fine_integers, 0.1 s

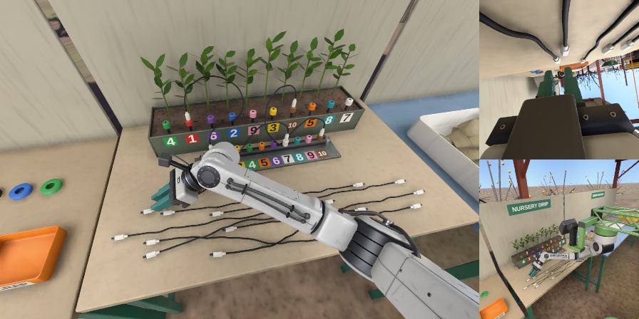R 818 340 45, -2 82 -57, -100 -2 0, 19. Base. Head -12 50. Camera 518 179 536, 63 -13 -77, -21 -98 0
81828,33992,4535,-16588,16345,8671,1912,0,0,0,-2086,8724

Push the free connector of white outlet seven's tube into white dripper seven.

81727,36535,3081,-16714,16262,8732,1912,6,1,3,-2083,8723
